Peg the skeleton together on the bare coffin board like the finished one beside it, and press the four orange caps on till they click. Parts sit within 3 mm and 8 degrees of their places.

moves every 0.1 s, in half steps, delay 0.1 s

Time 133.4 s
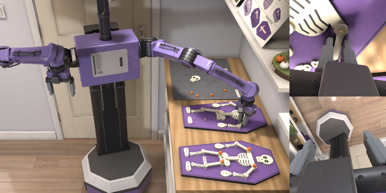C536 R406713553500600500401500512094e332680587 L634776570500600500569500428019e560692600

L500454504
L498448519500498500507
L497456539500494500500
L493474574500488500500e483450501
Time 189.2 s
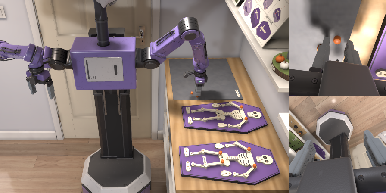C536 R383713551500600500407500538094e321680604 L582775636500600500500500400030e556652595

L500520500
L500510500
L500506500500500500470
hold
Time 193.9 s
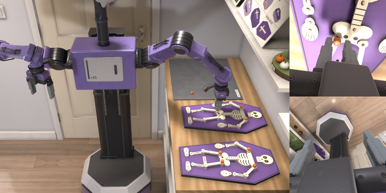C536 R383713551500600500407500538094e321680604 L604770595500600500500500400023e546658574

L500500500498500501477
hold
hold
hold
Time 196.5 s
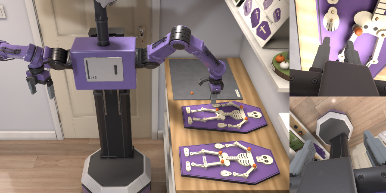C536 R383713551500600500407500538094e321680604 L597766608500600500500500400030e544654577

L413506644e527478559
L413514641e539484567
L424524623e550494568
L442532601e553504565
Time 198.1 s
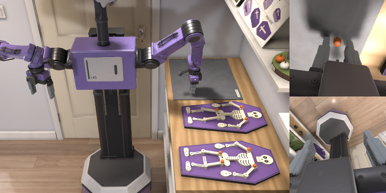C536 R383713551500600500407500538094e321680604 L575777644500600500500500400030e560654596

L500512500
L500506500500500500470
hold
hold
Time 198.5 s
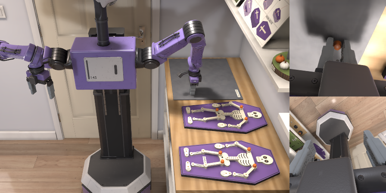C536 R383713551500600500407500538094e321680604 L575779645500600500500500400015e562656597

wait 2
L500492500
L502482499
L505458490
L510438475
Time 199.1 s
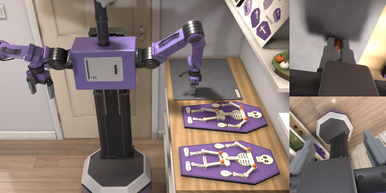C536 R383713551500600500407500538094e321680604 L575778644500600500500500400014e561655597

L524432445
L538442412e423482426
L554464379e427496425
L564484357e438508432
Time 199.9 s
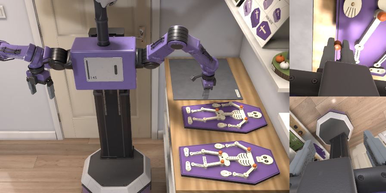C536 R383713551500600500407500538094e321680604 L592765607499600501500501400014e539655573

L561506365e495532467
L551510390e503528476
L534510429e508520485
L520510459e508512493
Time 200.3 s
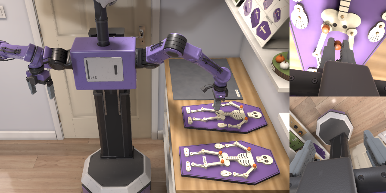C536 R383713551500600500407500538094e321680604 L602766585499600501500501400014e538660568

L510506484e505506496
L503506495
L502504499499500498500
L500502500
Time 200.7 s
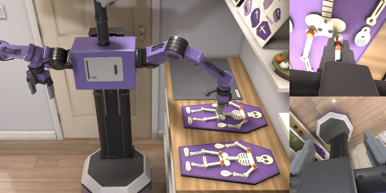C536 R383713551500600500407500538094e321680604 L604767581500600500500500400014e539661567

hold
hold
L501508502
L501516504
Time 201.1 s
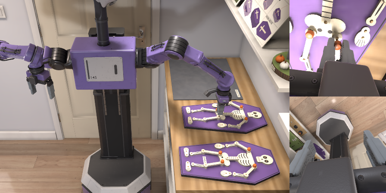C536 R383713551500600500407500538094e321680604 L604768581500600500500500400014e539661567

L501522504
L501520502
L500518500
L500516500
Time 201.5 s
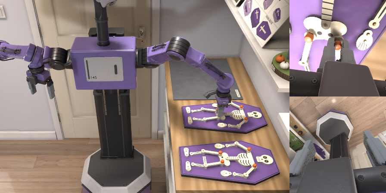C536 R383713551500600500407500538094e321680604 L604771582500600500500500400014e541662567

hold
hold
hold
L500502500500500500510
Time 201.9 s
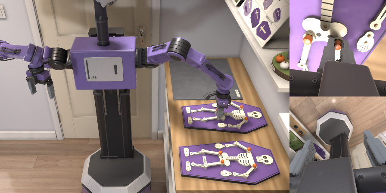C536 R383713551500600500407500538094e321680604 L604773582500600500500500400014e542663567

L500502500500500500509
hold
hold
L500494500
L500484500
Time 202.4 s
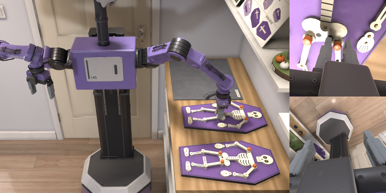C536 R383713551500600500407500538094e321680604 L604773582500600500500500400023e542663567

L500480500
L500482500
hold
hold
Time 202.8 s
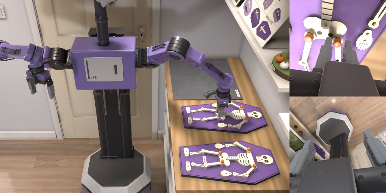C536 R383713551500600500407500538094e321680604 L604770582500600500500500400023e541662567

hold
L500500500500500500477
hold
hold
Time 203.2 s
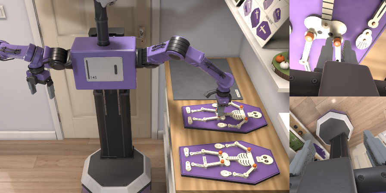C536 R383713551500600500407500538094e321680604 L604770582500600500500500400006e541662567

hold
hold
L500504500
L500510500
L500516500
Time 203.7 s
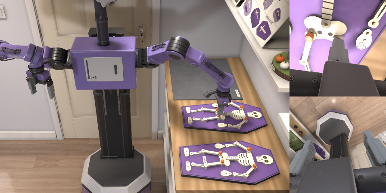C536 R383713551500600500407500538094e321680604 L604770582500600500500500400000e541662567

L500518500
L500522500
L500528500
L500530500
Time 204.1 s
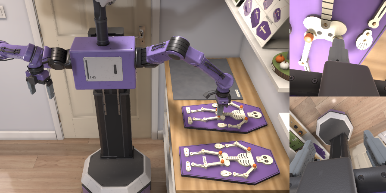C536 R382713552500600500407500538094e321680604 L604771582501600500500500400000e542662567

L500532500
hold
hold
hold
L500514500e499508496
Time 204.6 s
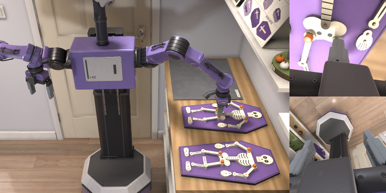C536 R382714552500600500407500538094e321680604 L604771582502600500500500400000e542662567

L500498500e492500497
L500488500
L498478501
L495452504
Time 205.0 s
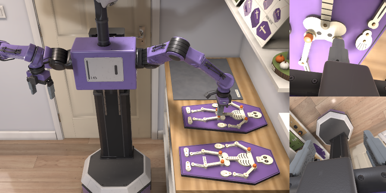C536 R383713551500600500407500538094e321680604 L604770582500600500500500400000e541662567

L494426508500500500540
L489404515500500500540e454458514
L486396523500500500540e448456516
L480402528500500500540e446458517
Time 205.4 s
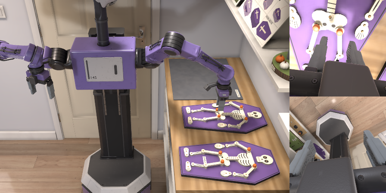C536 R383713551500600500407500538094e321680604 L603757583500600500500500400049e535657569

L478412530501500502540e453464519
L483440523501500502516e468476515
L490466516e484488509
hold
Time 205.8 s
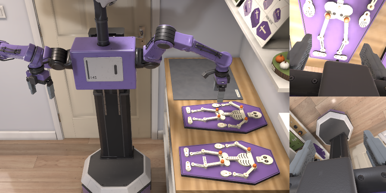C536 R383713551500600500407500538094e321680604 L599743588500600500500500400094e527650572

hold
hold
hold
hold
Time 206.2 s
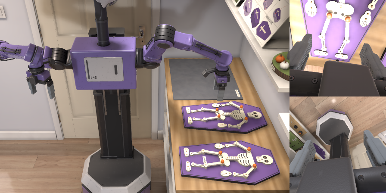C536 R383713551500600500407500538094e321680604 L599742588500600500500500400094e526650572

hold
L500500500
hold
hold
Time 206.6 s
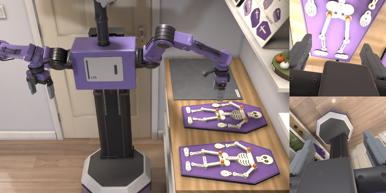C536 R383713551500600500407500538094e321680604 L599742588500600500500500400094e526650572

hold
hold
hold
hold
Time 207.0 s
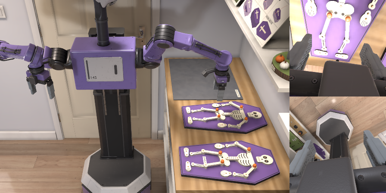C536 R383713551500600500407500538094e321680604 L599742588500600500500500400094e526650572

done
